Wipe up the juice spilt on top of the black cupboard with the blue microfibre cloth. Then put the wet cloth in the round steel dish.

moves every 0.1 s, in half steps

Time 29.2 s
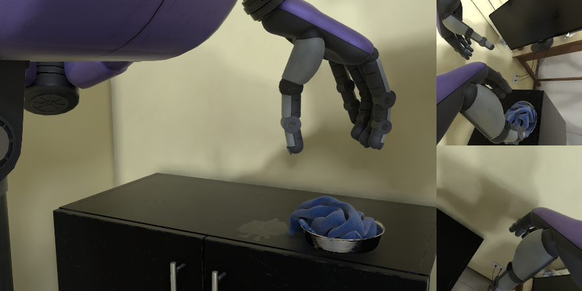C510 R624510483500600500548500588168t526481716i537682718m507683719r478684713l451681680e628504353 L549535459502600500402502482111t526487718i537348720m507351720r478354713l452343691e414510500

L481454461l500497499
L488474474
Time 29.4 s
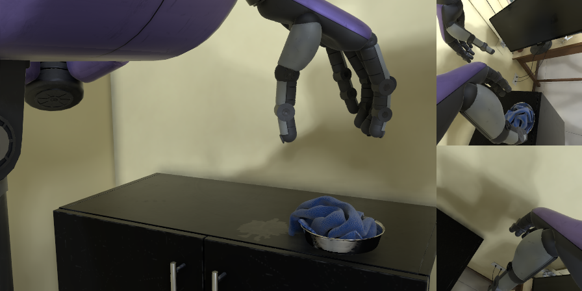C510 R624510483500600500548500588168t526481716i537682718m507683719r478684713l451681680e628504353 L547529455502600501402502481123t526493718i537344720m507344719r479343713l453343691e416508501

L493490487
L497496495l499498499
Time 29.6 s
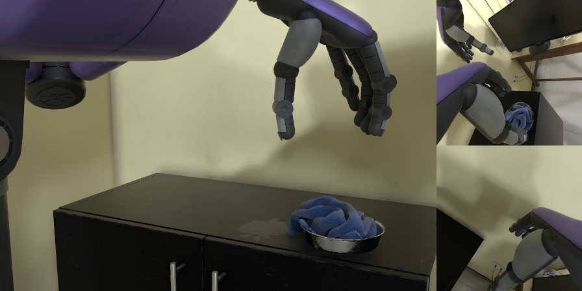C510 R624510483500600500548500588168t526481716i537682718m507683719r478684713l451681680e628504353 L546529454501600500402501482123t526493718i537344720m507344719r479343713l452340690e417507501

L500498498
hold
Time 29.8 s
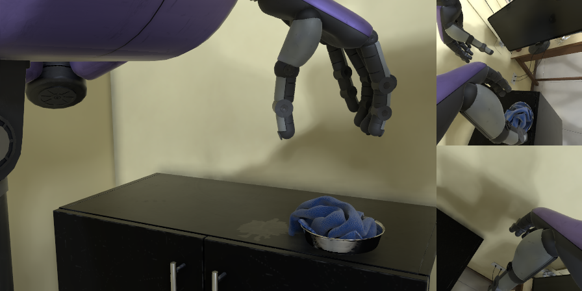C510 R624510483500600500548500588168t526481716i537682718m507683719r478684713l451681680e628504353 L546529454500600500402500482123t526493718i537344720m507344719r479343713l453344691e417507500

hold
hold
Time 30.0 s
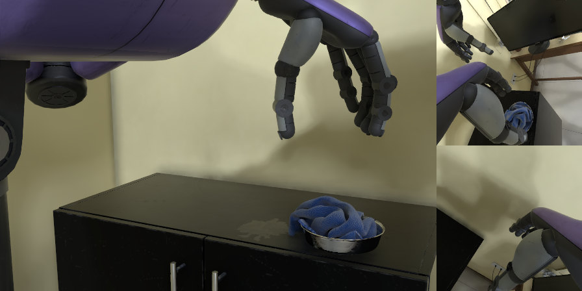C510 R624510483500600500548500588168t526481716i537682718m507683719r478684713l451681680e628504353 L547529454500600500402500482123t526493718i537344720m507344719r479343713l453345691e417507500

hold
hold
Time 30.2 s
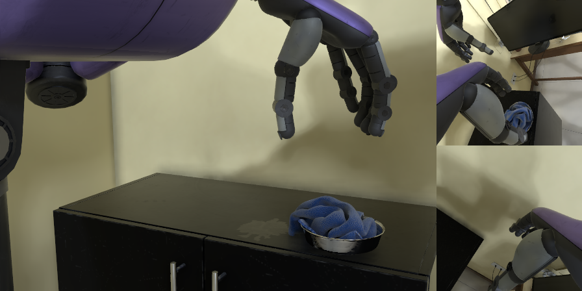C510 R624510483500600500548500588168t526481716i537682718m507683719r478684713l451681680e628504353 L546529454500600500402500482123t526493718i537344720m507344719r479343713l453345691e417507500

hold
hold
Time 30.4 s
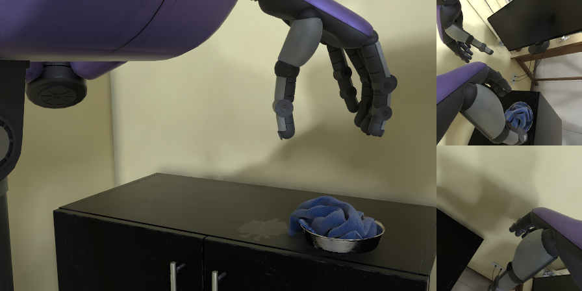C510 R624510483500600500548500588168t526481716i537682718m507683719r478684713l451681680e628504353 L547529454500600500402500482123t526493718i537344720m507344719r479343713l453345691e417507500

hold
hold
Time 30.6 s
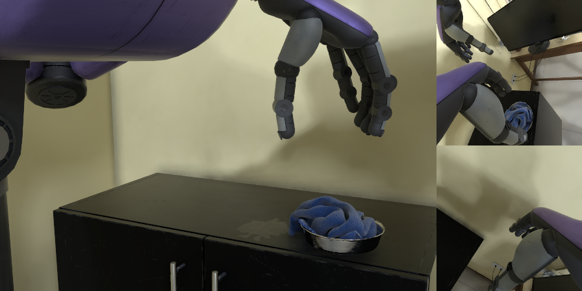C510 R624510483500600500548500588168t526481716i537682718m507683719r478684713l451681680e628504353 L546529454500600500402500482123t526493718i537344720m507344719r479343713l453345691e417507500

hold
hold
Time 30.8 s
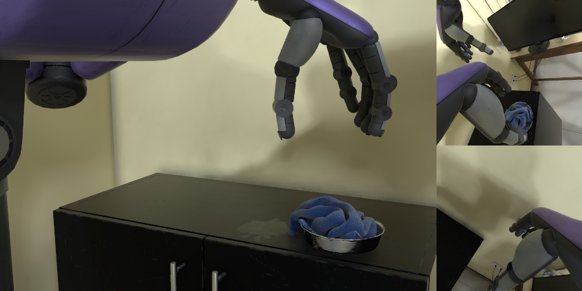C510 R624510483500600500548500588168t526481716i537682718m507683719r478684713l451681680e628504353 L546529454500600500402500482123t526493718i537344720m507344719r479343713l453345691e417507500

hold
hold
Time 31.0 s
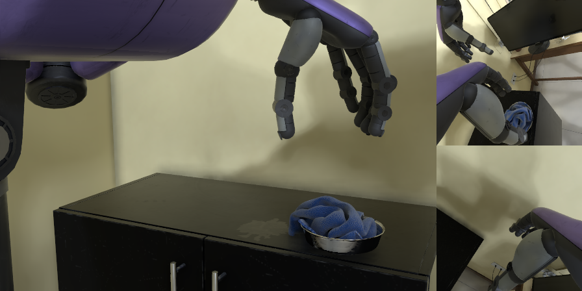C510 R624510483500600500548500588168t526481716i537682718m507683719r478684713l451681680e628504353 L546529454500600500402500482123t526493718i537344720m507344719r479343713l453345691e417507500

done
